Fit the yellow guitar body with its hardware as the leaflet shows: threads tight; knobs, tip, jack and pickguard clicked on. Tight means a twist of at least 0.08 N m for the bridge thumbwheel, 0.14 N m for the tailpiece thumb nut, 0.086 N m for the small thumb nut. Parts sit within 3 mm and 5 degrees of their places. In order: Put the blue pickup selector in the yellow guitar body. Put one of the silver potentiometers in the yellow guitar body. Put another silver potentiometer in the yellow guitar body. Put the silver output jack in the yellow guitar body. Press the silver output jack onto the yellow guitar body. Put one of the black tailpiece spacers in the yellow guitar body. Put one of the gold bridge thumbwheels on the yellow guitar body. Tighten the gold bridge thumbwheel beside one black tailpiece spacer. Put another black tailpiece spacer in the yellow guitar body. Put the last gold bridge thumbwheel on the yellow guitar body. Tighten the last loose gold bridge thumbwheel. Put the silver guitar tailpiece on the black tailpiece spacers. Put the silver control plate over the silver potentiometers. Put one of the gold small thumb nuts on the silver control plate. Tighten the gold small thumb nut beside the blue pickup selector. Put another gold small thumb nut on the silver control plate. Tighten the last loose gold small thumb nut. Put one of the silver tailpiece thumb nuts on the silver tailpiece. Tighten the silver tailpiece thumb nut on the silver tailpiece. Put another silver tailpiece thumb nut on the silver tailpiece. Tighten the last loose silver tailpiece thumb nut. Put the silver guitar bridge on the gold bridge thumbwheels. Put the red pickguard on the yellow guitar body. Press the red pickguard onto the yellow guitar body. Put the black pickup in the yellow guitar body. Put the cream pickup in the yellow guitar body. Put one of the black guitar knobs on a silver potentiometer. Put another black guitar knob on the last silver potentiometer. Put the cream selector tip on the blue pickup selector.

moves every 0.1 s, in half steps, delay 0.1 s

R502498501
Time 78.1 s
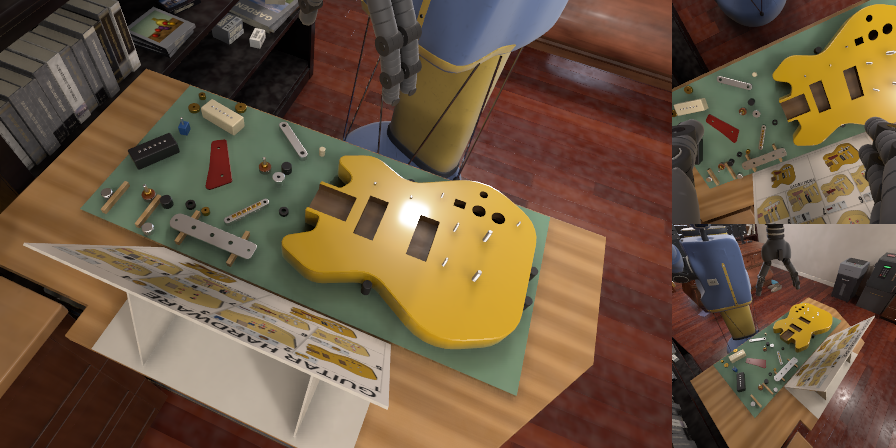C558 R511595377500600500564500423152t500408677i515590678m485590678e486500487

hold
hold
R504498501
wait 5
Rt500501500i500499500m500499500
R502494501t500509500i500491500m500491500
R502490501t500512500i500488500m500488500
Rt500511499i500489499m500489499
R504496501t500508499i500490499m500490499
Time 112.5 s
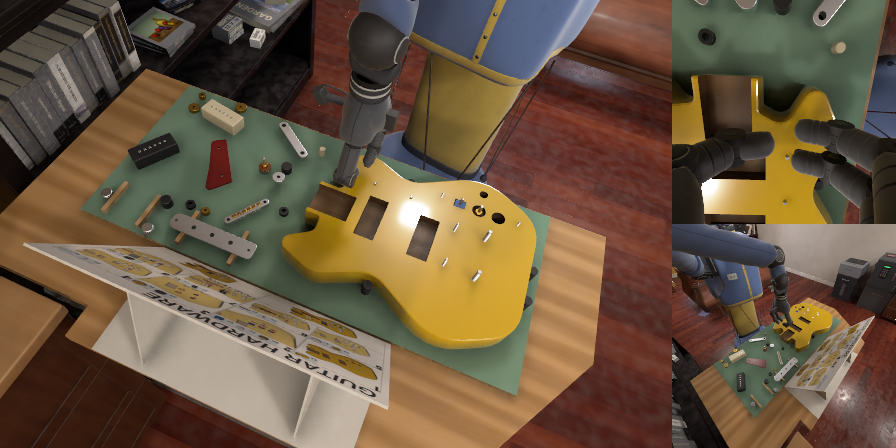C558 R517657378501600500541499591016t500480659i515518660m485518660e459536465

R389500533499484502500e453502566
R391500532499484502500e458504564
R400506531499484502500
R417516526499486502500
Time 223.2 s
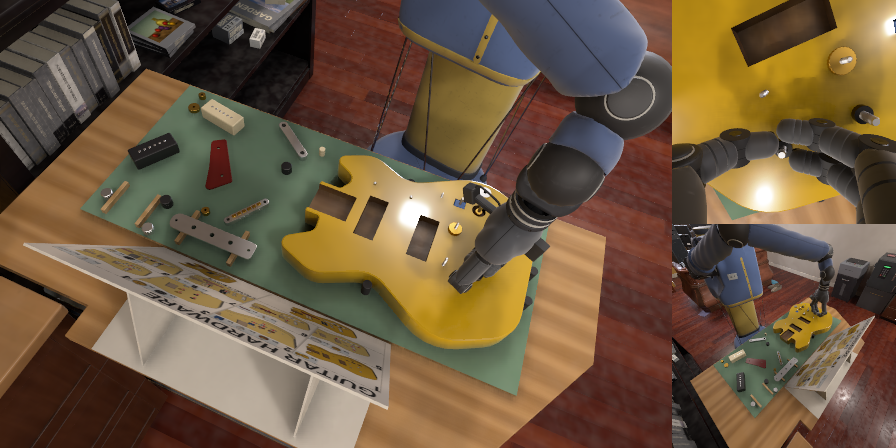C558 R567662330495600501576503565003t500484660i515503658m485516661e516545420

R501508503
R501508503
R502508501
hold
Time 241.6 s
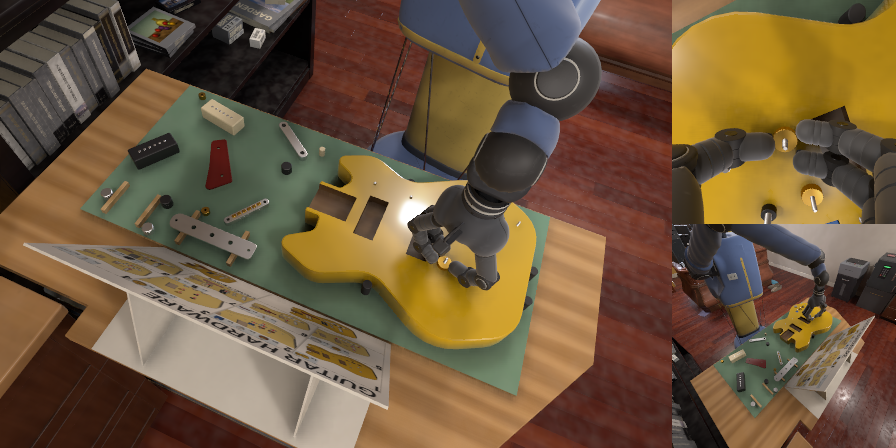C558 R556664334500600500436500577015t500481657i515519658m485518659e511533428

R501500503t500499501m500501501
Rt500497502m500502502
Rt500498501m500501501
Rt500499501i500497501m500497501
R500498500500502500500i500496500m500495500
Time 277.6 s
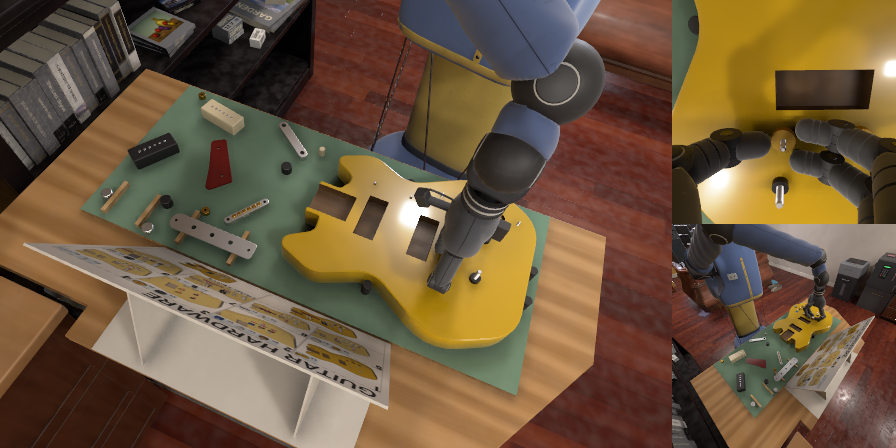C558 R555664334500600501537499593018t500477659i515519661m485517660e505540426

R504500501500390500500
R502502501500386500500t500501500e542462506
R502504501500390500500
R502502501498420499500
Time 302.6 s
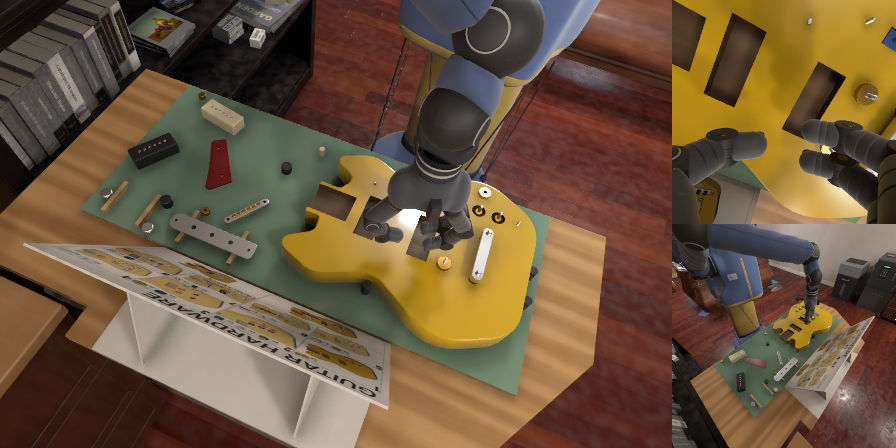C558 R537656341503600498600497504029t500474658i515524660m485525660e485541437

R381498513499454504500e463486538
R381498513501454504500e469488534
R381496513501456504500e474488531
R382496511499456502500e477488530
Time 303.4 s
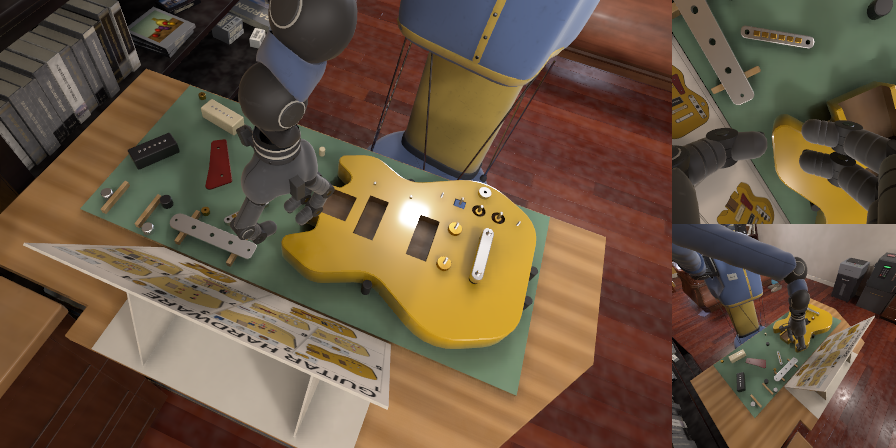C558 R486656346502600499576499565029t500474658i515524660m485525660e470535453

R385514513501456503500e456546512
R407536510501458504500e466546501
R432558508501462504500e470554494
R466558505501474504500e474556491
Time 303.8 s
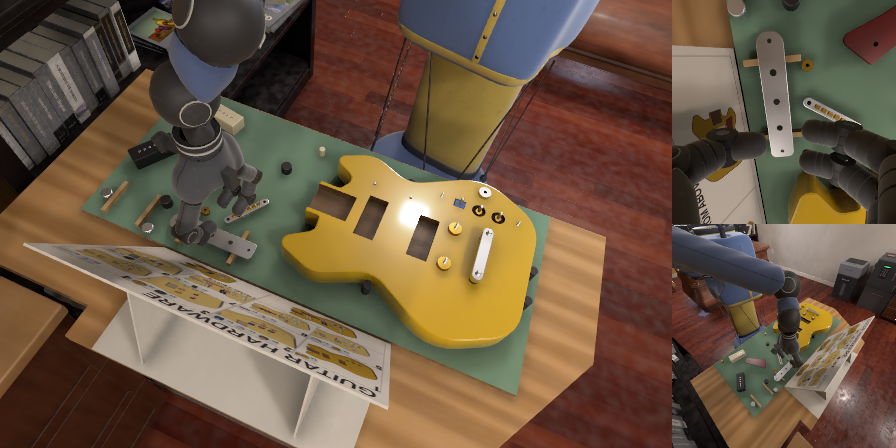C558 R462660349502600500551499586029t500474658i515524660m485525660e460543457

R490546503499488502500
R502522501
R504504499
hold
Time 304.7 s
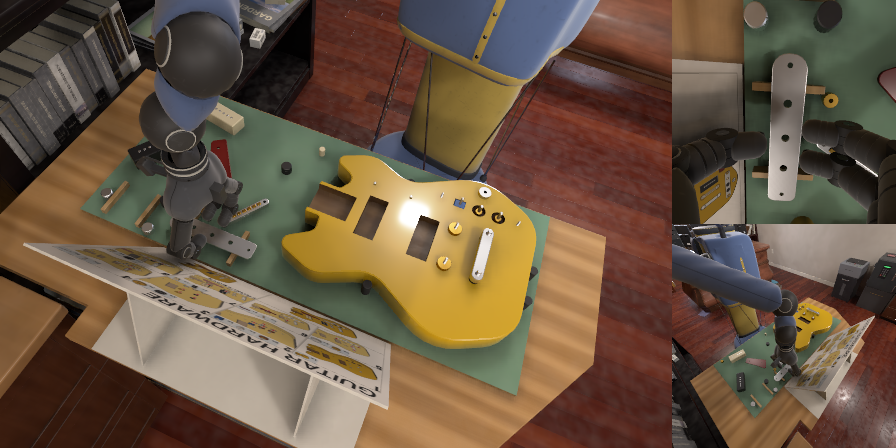C558 R457670349500600500540500592029t500474658i515524660m485525660e456551456

R508506503
R508508501502500501500
R506508502
R504510501
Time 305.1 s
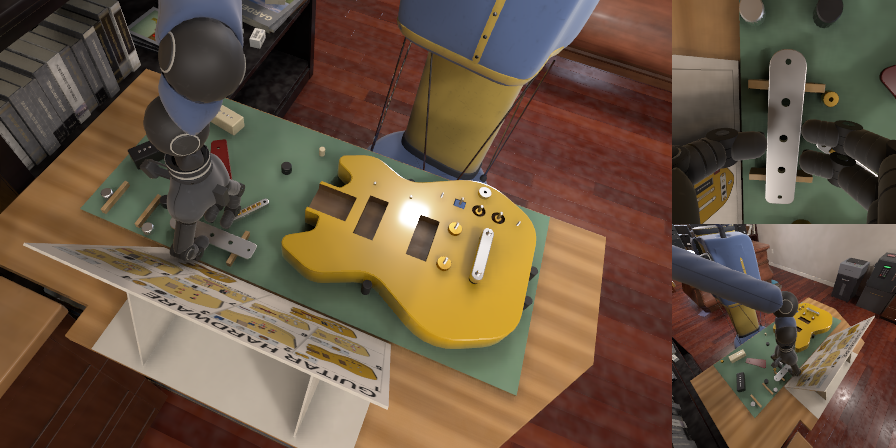C558 R458672349500600500540499592029t500474658i515524660m485525660e456552456

R502506501
hold
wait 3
Rt500506500i500495500m500495500
R502496501499498502500
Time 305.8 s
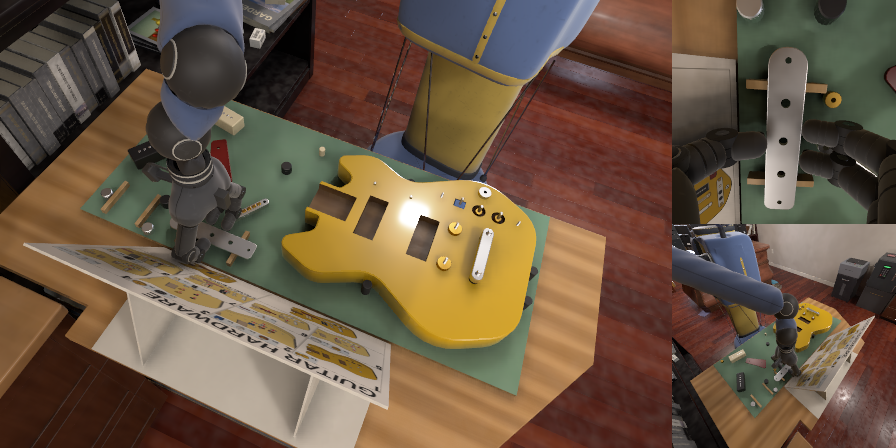C558 R458673349500600501540499592029t500474658i515524660m485525660e456553455

Rt500502500i500495500m500495500
R504498501500500500500t500502499i500499499m500499499
Rt500503498i500498499m500499499
Rt500505497i500497498m500498498
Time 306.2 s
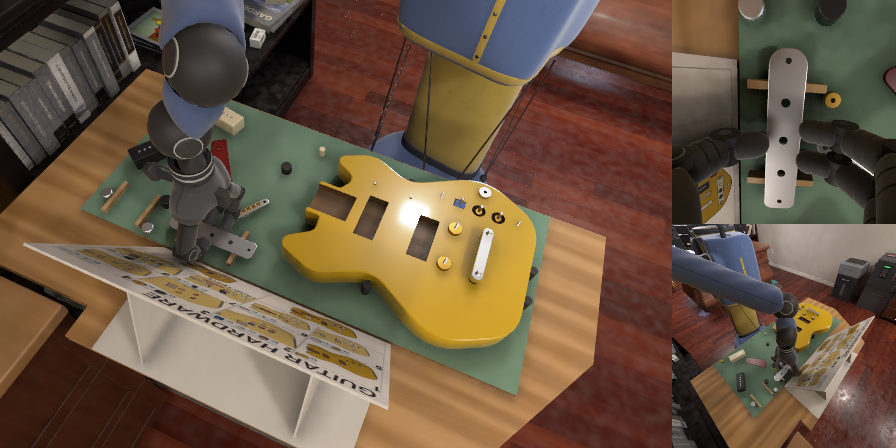C558 R458673349500600500539500592024t500475659i515522660m485522660e456553455

R501496503t500505498m500497499
R501492503t500506497
R502486501
R504478499i500495498m500496498
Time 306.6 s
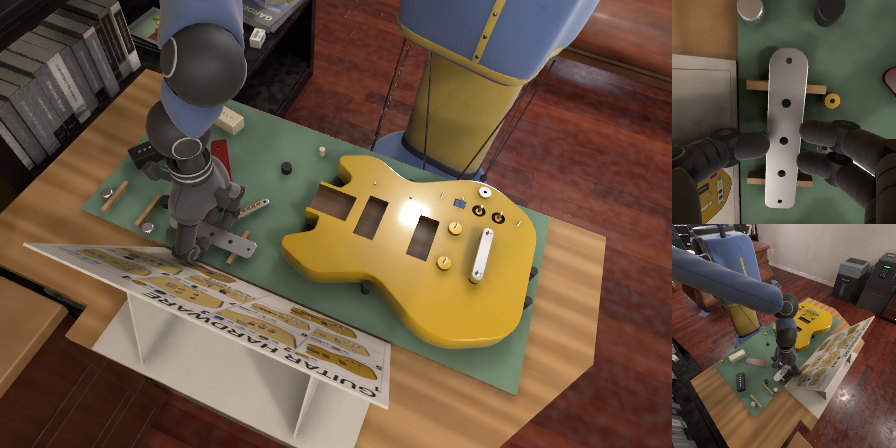C558 R458673350500600500540500592024t500476659i515523660m485523660e456552455

R504474499t500507497i500494498m500495498
R504472501
Rt500508496m500494498
R502490501i500493497
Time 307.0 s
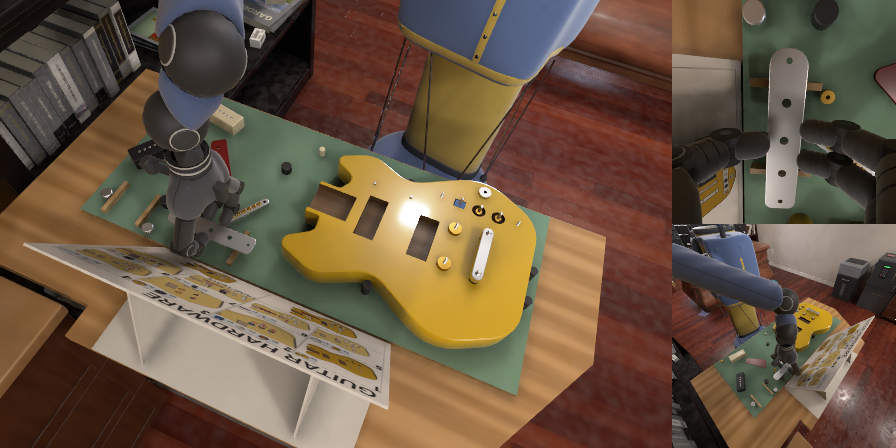C558 R458669349500600500540500592024t500476659i515523660m485523660e457550456

Rt500509495i500492497m500493497
hold
R504492501
R508470503
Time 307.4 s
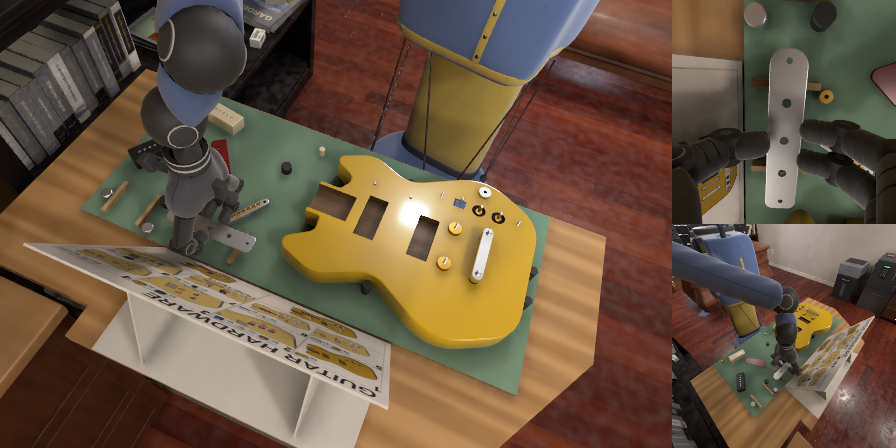C558 R458668349500600500540500592024t500476659i515523660m485523660e457550456

R516446502
R549434505
R586442509
R612462512e523474495
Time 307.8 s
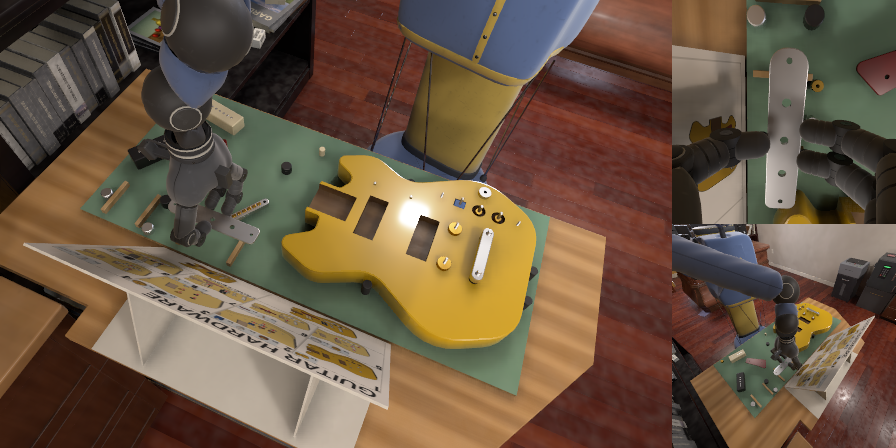C558 R462659350500600500540500592024t500476659i515523660m485523660e458545458

R622484513e521486488
R627496513e521496482
R627498513e521500478
R627498513e524500474
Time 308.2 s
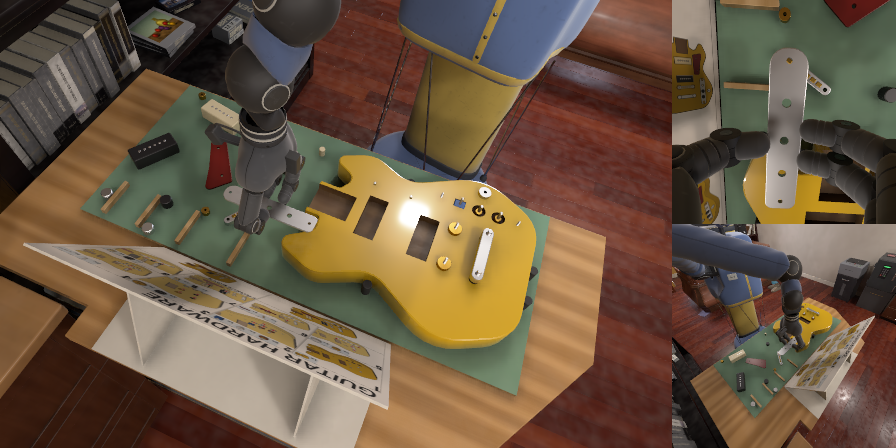C558 R486655352499600500540500592024t500476659i515523660m485523660e463540457

R629498514e527500471
R626498515e530502470
R627498513e535502466
R625498512e538502465
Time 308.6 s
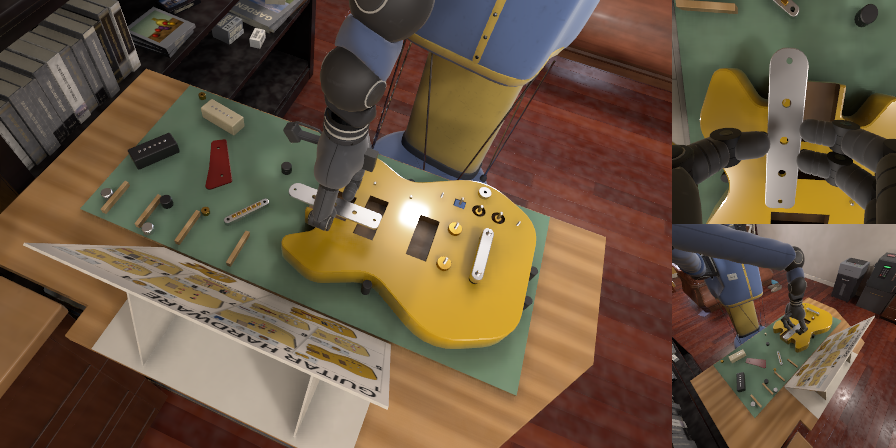C558 R513655355499600500540500592024t500476659i515523660m485523660e469539451

R627498513501502498500e541504461
R629498514e544506460
R627498513501500498500t500510495i500492496e549506458
R626498515e553506457
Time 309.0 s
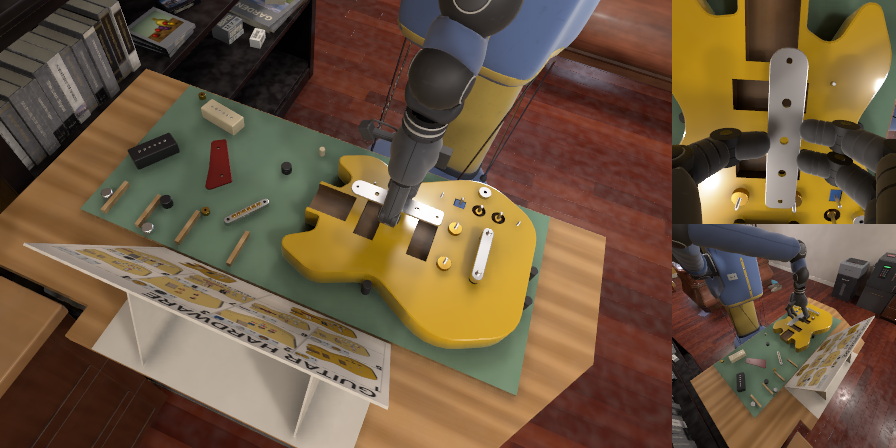C558 R536655358499600500541500591024t500476659i515523660m485523660e478538444

R626498515e555506458
R621500513e557508459
R611504511e556510460
R580512509e540512470
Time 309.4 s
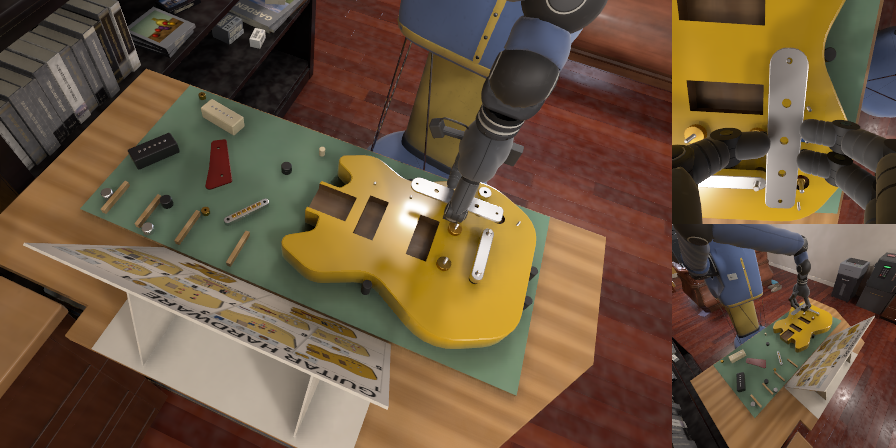C558 R565655361499600500540500592024t500476659i515523660m485523660e491538435

R547514506
R520510503
R506502500
R502498501
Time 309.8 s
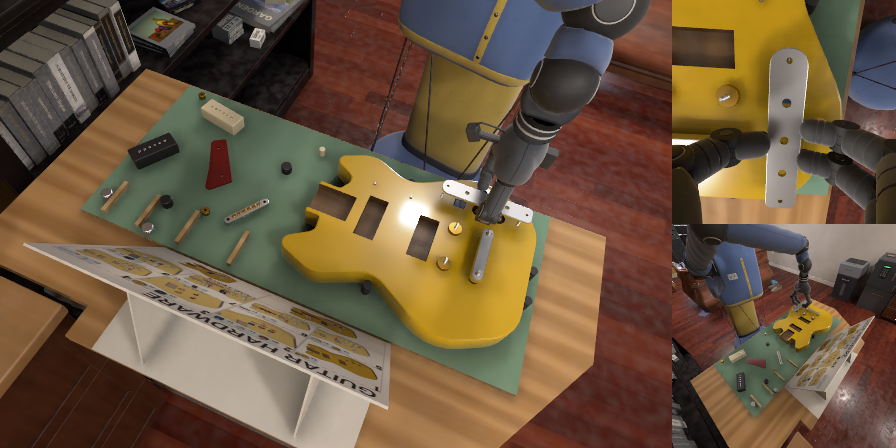C558 R577658362500600501540500592024t500476659i515523660m485523660e498540430

hold
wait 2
R500500500
R497504501
R497506503
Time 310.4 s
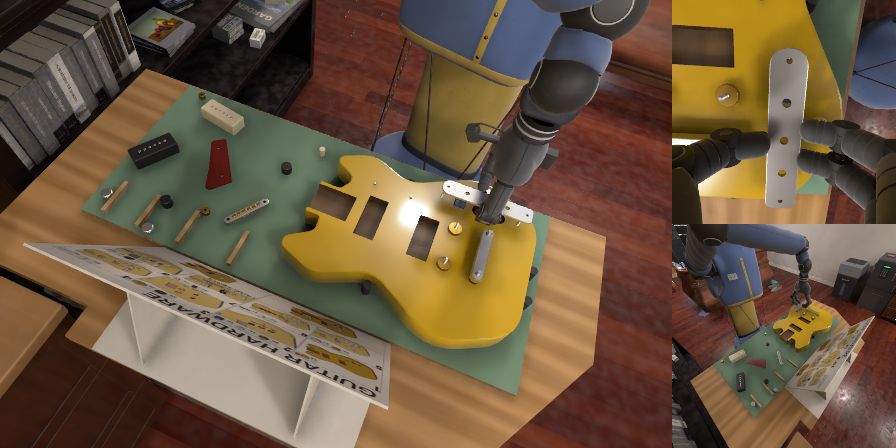C558 R577658362500600501540499592024t500476659i515523660m485523660e497540430

R497504503500498500500
R499502502
R502502501500500500500
hold
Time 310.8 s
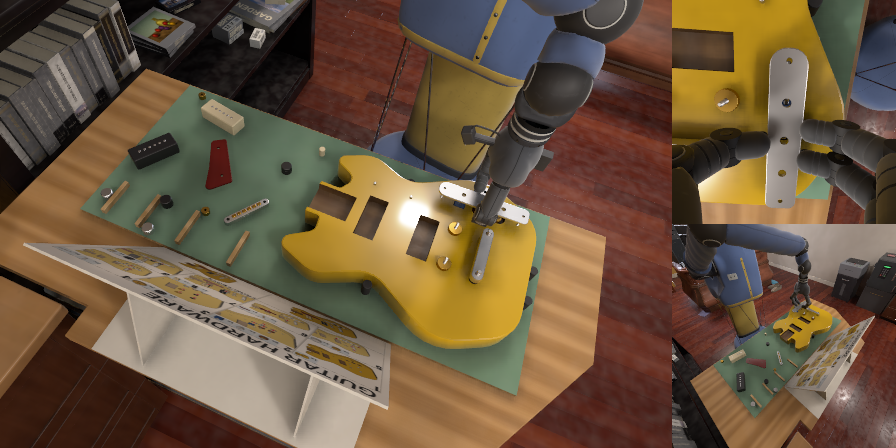C558 R576659362500600501539499592024t500476659i515523660m485523660e496541430

hold
R504500501
R504502501
R502502501
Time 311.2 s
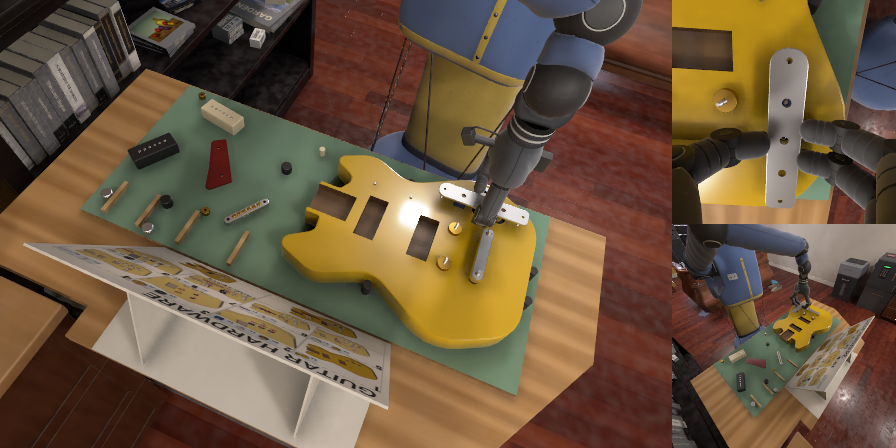C558 R576660362500600501540499592024t500476659i515523660m485523660e496541430

R502504501
R502506501
R502508501
R502508501
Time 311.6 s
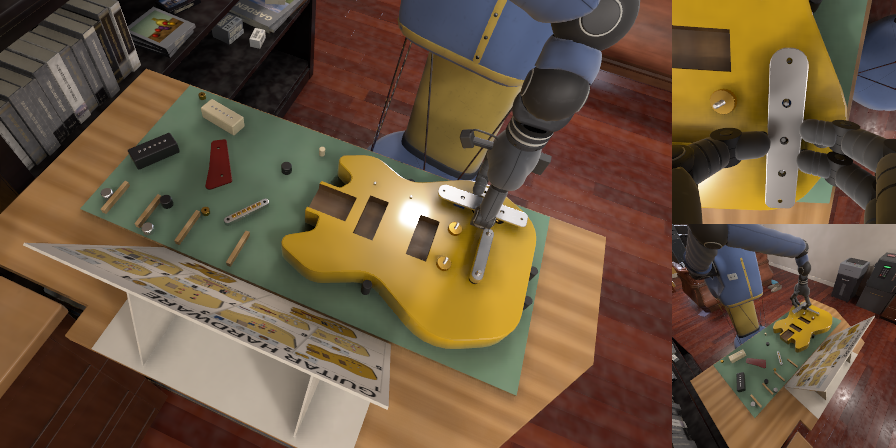C558 R576661362500600501540499592024t500476659i515523660m485523660e496542430

R504508501
R504506501
R502506501
R502508501
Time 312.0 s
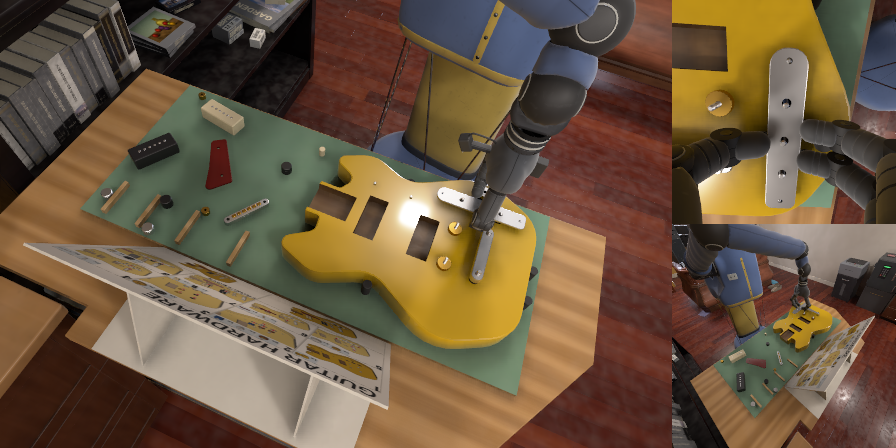C558 R576663362500600501540499592024t500476659i515523660m485523660e496543429

R502508501
R504508501
hold
R502498501
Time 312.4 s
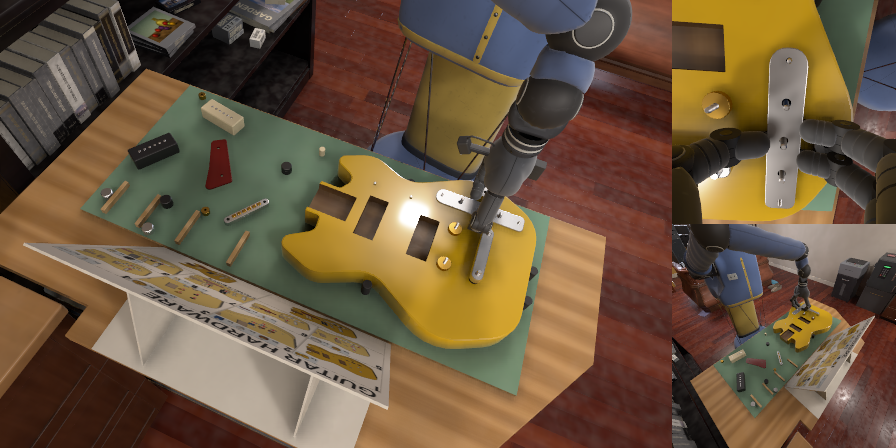C558 R576665362500600501540499592024t500476659i515522660m485522660e496545429

hold
Rt500511493m500494498
hold
hold
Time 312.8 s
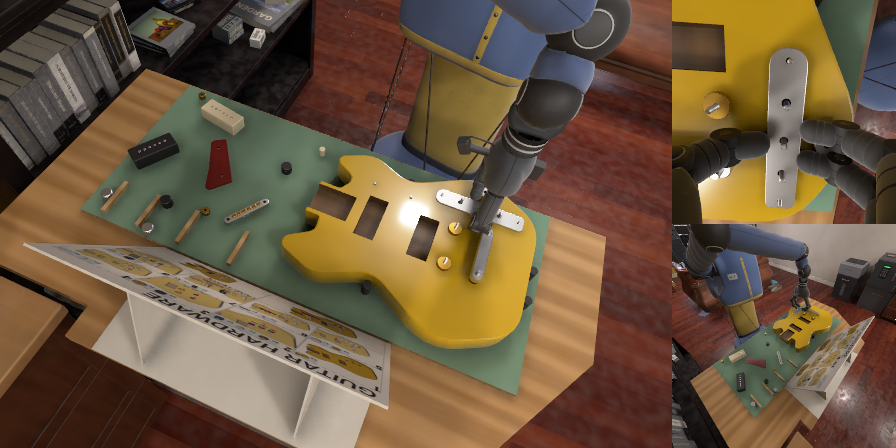C558 R576665362500600501540499592024t500476659i515522660m485523660e496545429

hold
Rt500509495i500493497m500494498
R504498501500498500500t500504498i500497499m500498499
Rt500499500i500501500m500501500
R504496501500500500500t500498500i500502500m500502500
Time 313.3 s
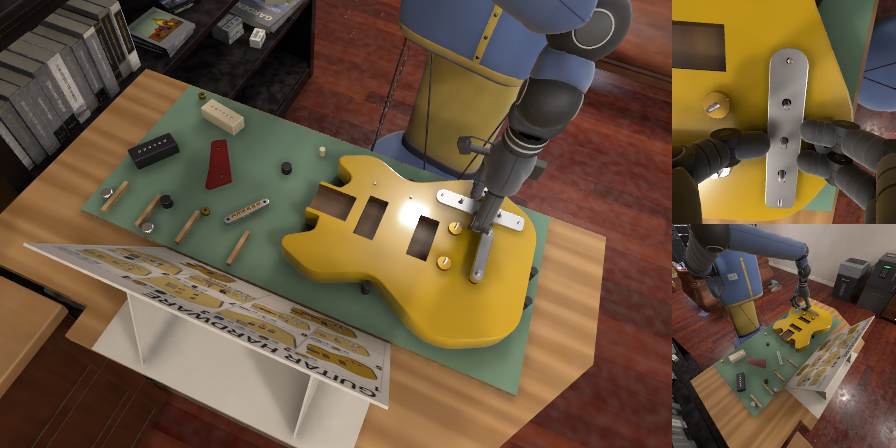C558 R576665362501600501539499592024t500476659i515523660m485523660e496545429

R502494501t500497500i500503500m500503500
R499488502m500502500
R488474509i500501500
R470464519
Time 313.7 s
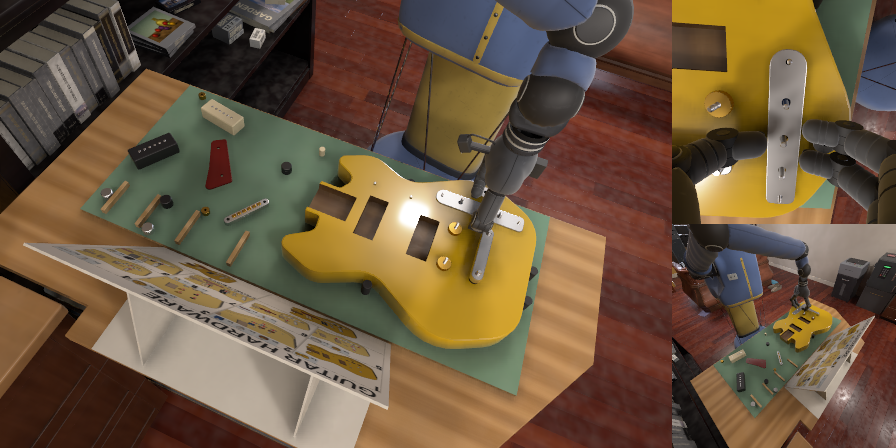C558 R575663362501600501539499592029t500473659i515525660m485525660e496544429

R439468536
R413482550
R399492558e414490565
R394496560e413492571
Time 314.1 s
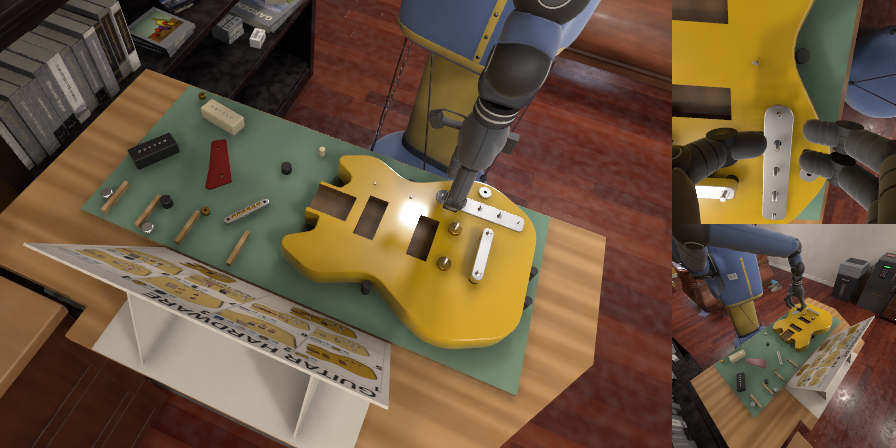C558 R561658370501600500539499592030t500473659i515525660m485525660e485540438

R396498561e415496574
R398498560e418502577
R397498559e421502580
R397498559e427502582
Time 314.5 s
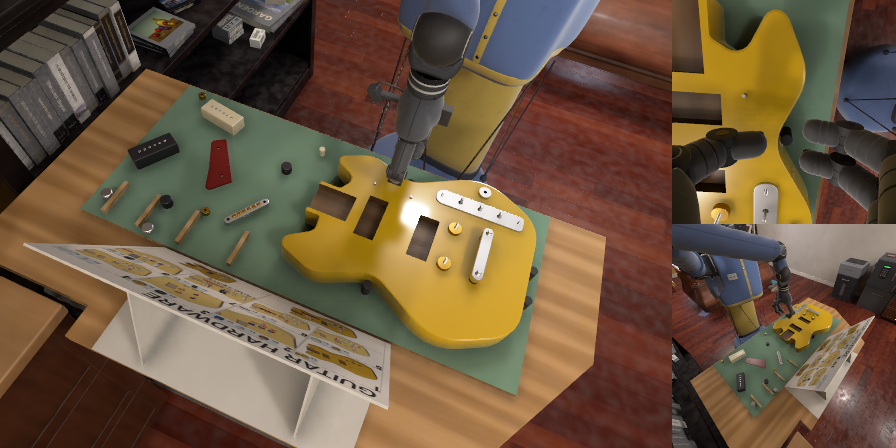C558 R538658383501600500539500592030t500473659i515525660m485525660e466539454

R397496559501500503500
R397498559
R397498559
R397498559e442508594
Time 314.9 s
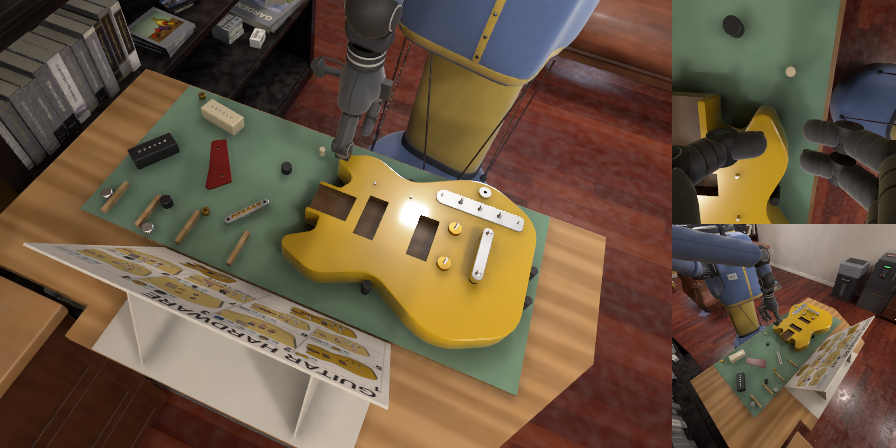C558 R516658395501600500539500592030t500473659i515525660m485525660e451540473

R397496557e447506596
R397496559e448510598
R397496559e453514598
R396498561e457516599
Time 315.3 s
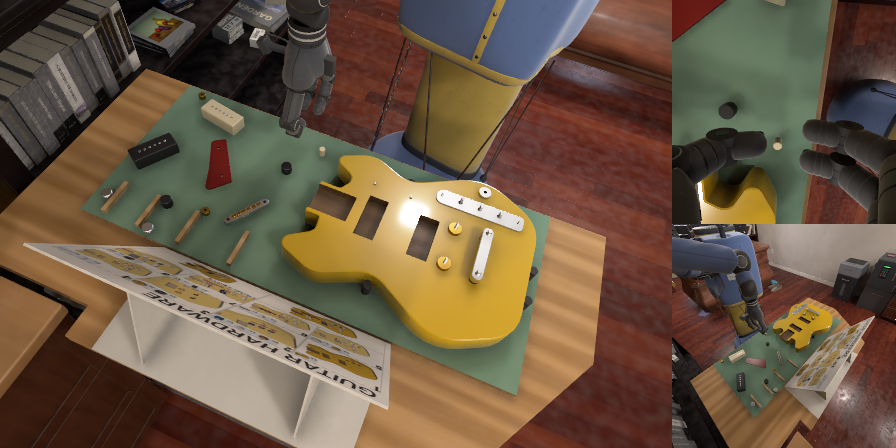C558 R493658408501600500539500592030t500473659i515525660m485525660e439541494

R397498559e462518597
R399496558e465520594
R397496559e469522593
R397498557499498502500e474524591
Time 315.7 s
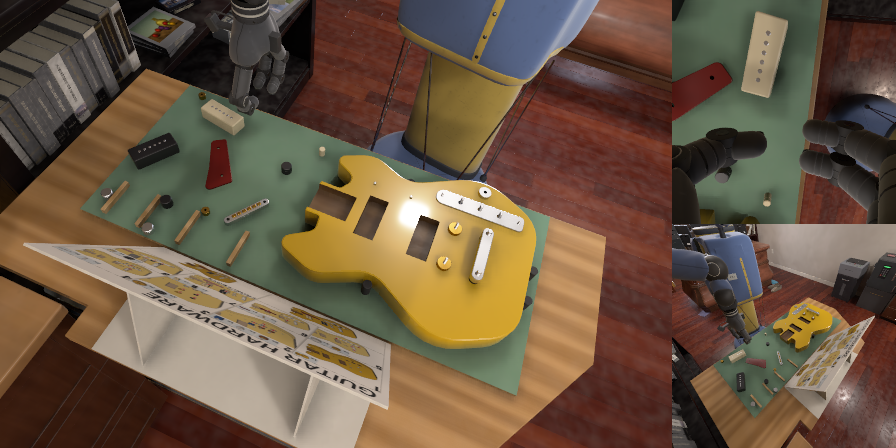C558 R471658420501600500539500592030t500473659i515525660m485525660e430545515

R395502558e477526589
R402508557e480528580
R417530549
R439552536
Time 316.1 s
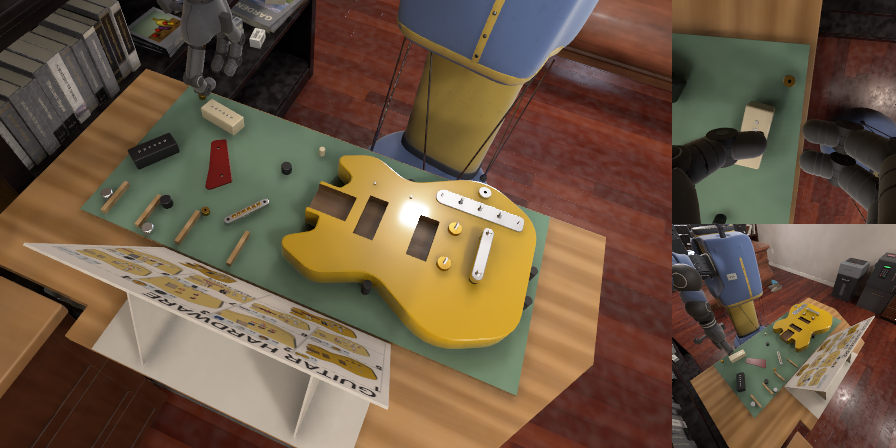C558 R449659432501600499538500592030t500473659i515525660m485525660e425550534

R466554520
R490540505
R503520499
hold
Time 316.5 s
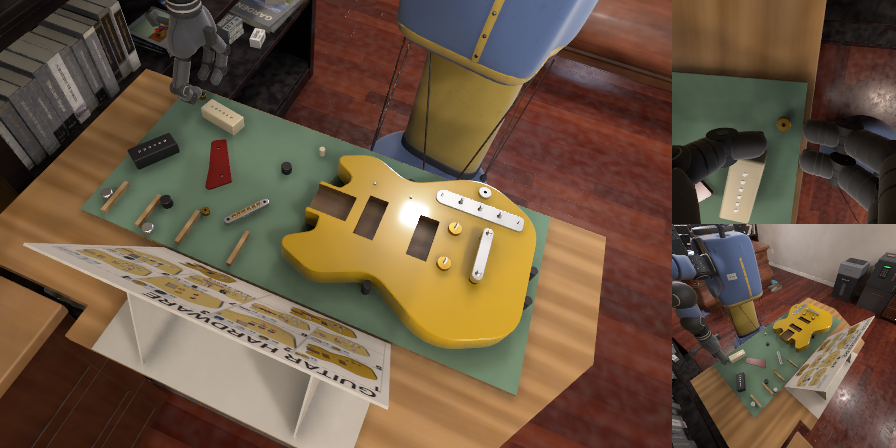C558 R442670436501600500538500592030t500473659i515525660m485525660e422557539

hold
hold
Rt500505500i500495500m500496500
R502498501t500506500m500495500
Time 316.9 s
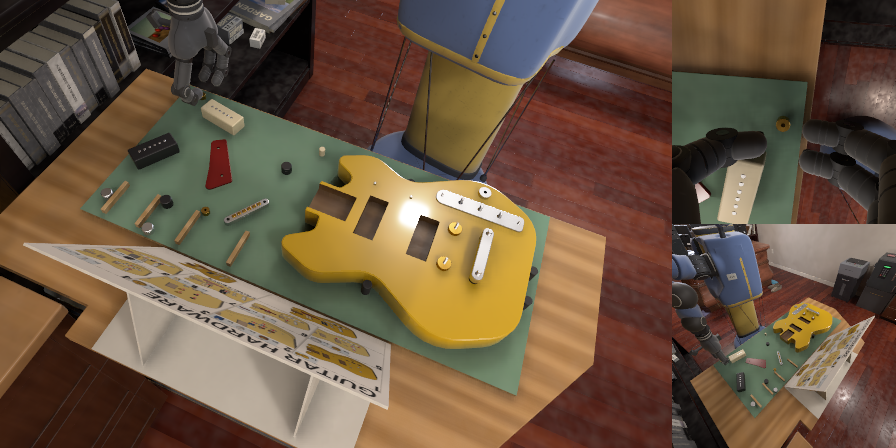C558 R443670436500600500538500592029t500473659i515525660m485525660e422558539

R500508500i500495500m500495500
R499518502t500500499i500499499m500499499
R499522502501502503500t500503497i500497498m500497498
R502520501t500499499i500499499m500499499e498506493
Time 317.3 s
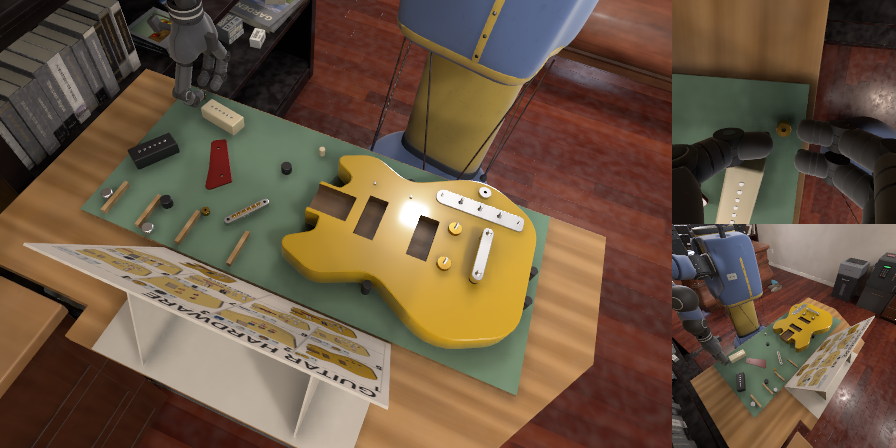C558 R442673436500600500539500592020t500478658i515520660m485520660e422559539

R504510501500500500500t500502499i500496499m500497499
R504502501t500505498i500494498m500494498
Rt500501501i500500501m500500501
Rt500499502m500502502
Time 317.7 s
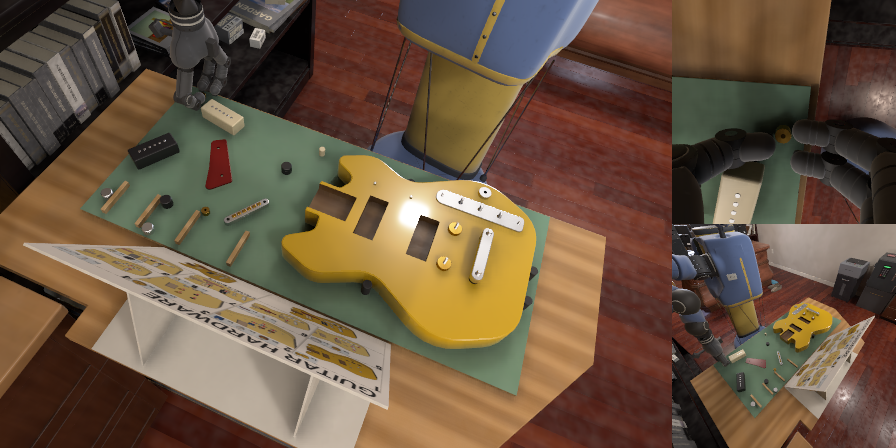C558 R442675436500600500539500592011t500482656i515516658m485516658e422559538

Rt500500502i500500502m500500502
Rt500504501i500496501m500496501
Rt500505500
Rt500505500i500495500m500495500
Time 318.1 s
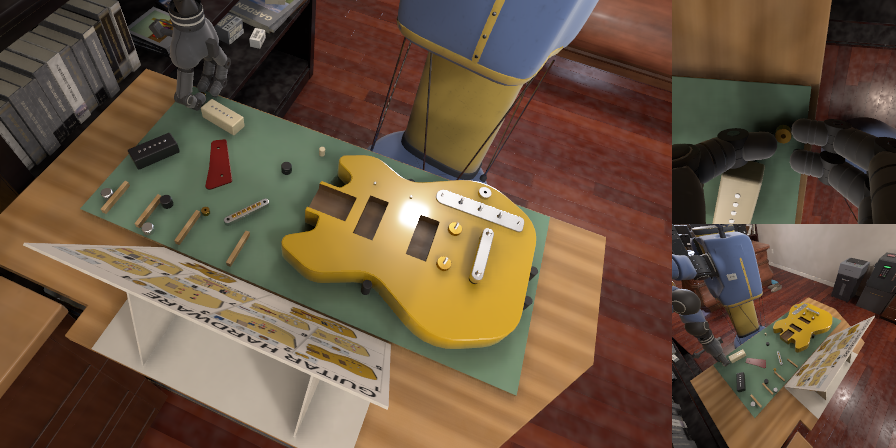C558 R442676436500600500539500592010t500483659i515515660m485516660e422559538

Rt500504500i500495500m500495500
Rt500499500i500500499m500495500
Ri500500499m500495500
Rt500502498i500497498m500500499
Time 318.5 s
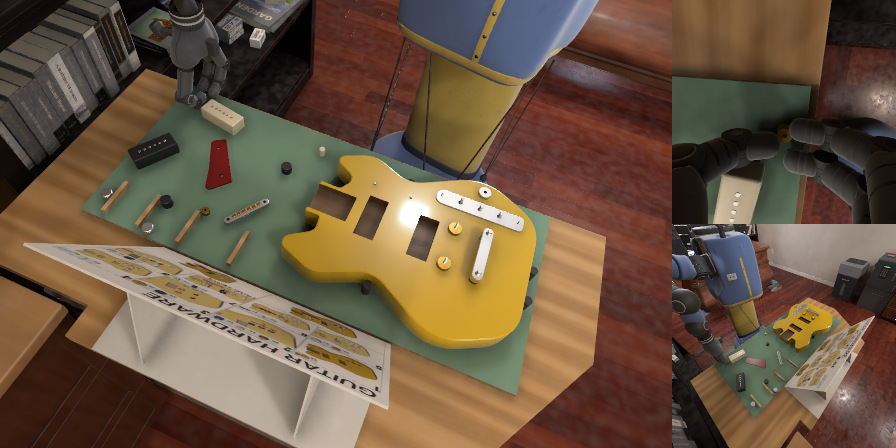C558 R442675436500600500539500592005t500484659i515514661m485510660e422559538

R503498499t500504498i500496499m500499499
Rt500506497i500494498m500498498
hold
R502496501t500506497i500493497
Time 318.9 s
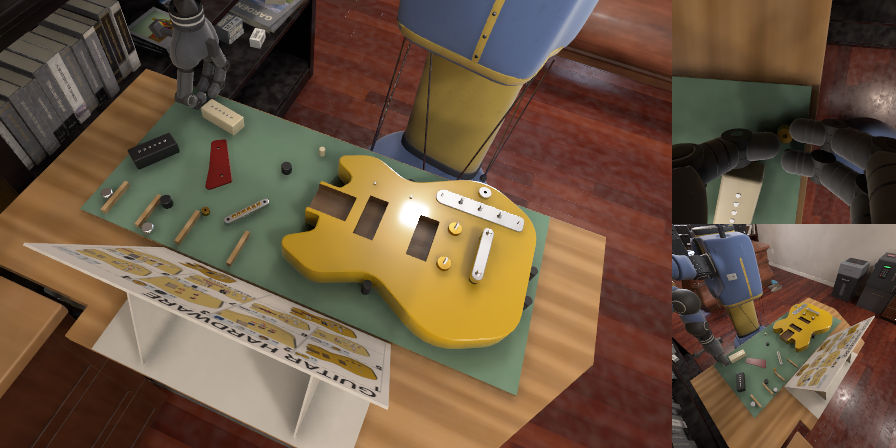C558 R442675436500600500539500592003t500485659i515514661m485508659e422559538

R502492501
R502486501i500492497
R504480501i500492496
R504476501
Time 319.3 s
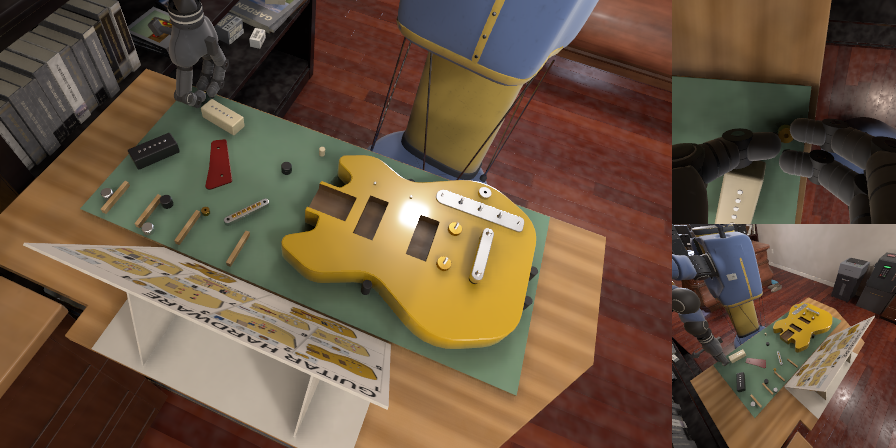C558 R442674436500600500539500592002t500486659i515515661m485507658e422559538

R504472501
R503478499
hold
hold
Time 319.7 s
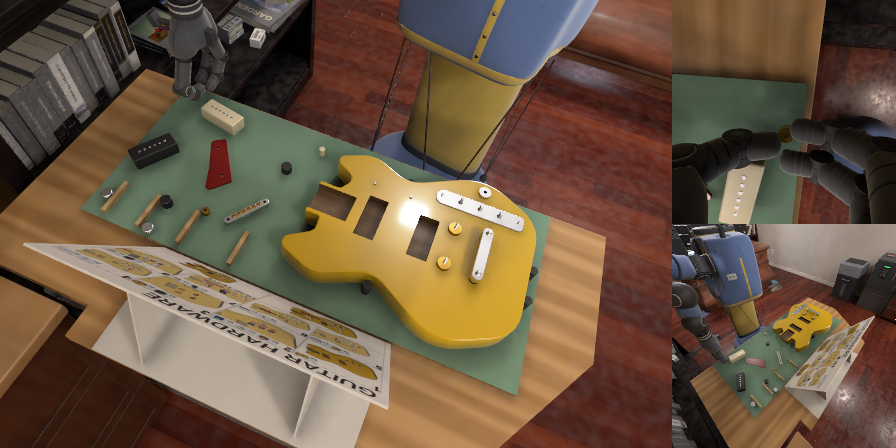C558 R442670436500600500539500592002t500486659i515515661m485507658e422557539

R502498501
R502496501
R504476499
R510452497e508478501
R531436483502498501500
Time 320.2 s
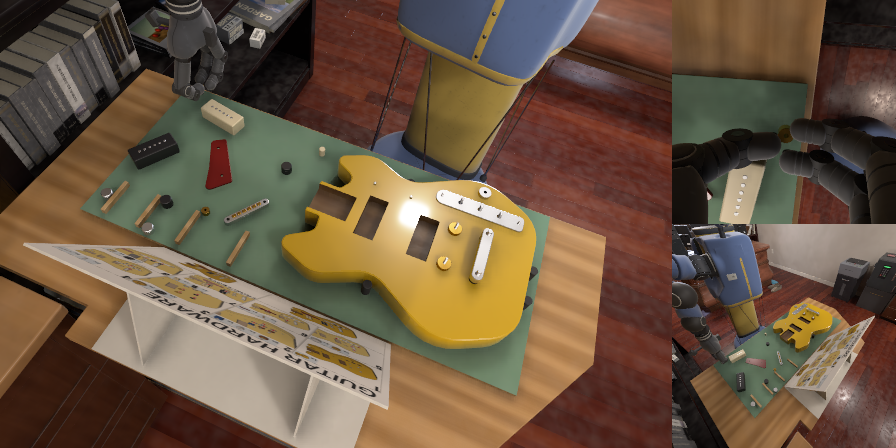C558 R442669436500600500539500592002t500486659i515515661m485507658e423557539

R560436468e523448459
R587454452502498501500e535432436
R600474446502496501500e534444421
R605490442503496499500e527468412
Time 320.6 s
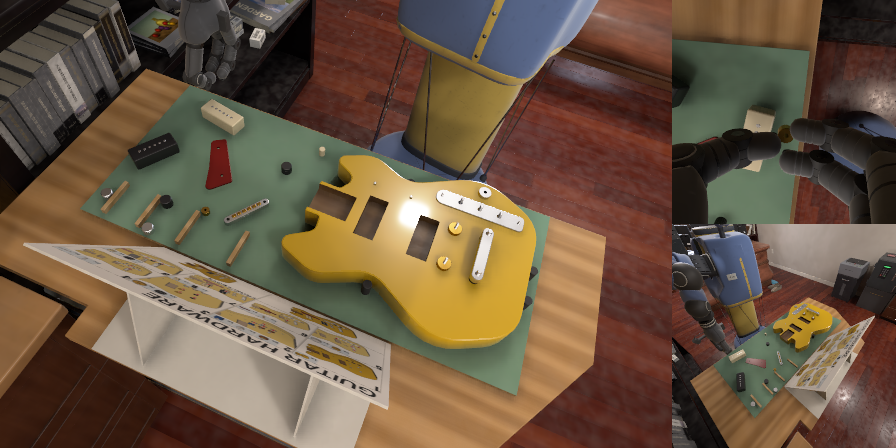C558 R453657430499600501538500593002t500486659i515515661m485507658e428545531

R605498442e523482411
R605500442501498498500e526486407
R607498442501496498500e530488409
R607498442501496498500e534492408
